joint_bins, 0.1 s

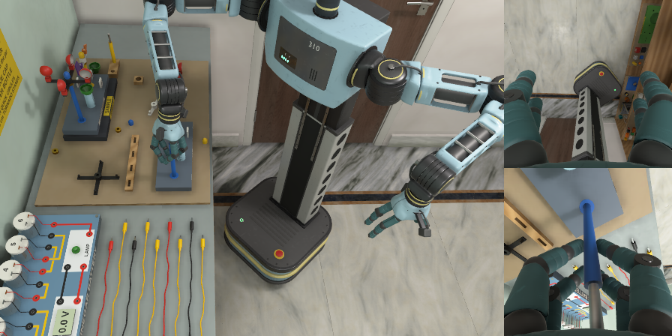R joints 95 44 -111 106 -101 61 137, 495 -144 155, 21 10 -97, -32 95 3, 8, tips 18 -10 130, 19 15 130, -19 6 131, -19 -5 131. L joints 75 124 -80 130 -85 83 -33, 251 470 238, 0 0 -100, 77 -64 0, 112, tips 19 66 131, 19 -66 131, -19 -66 131, -19 66 131. Torso joints 819. Base. Camera 941 525 1139, -48 -38 -79, -70 71 8

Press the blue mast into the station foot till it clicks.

128 128 128 128 128 128 128 0 128 128 128 128 128 128 128 128 128 128 128 128 128 128 128 128 128 128 128 255 128 128 128 128 128 128 128 128 128 128 128 128 128 128 128 128
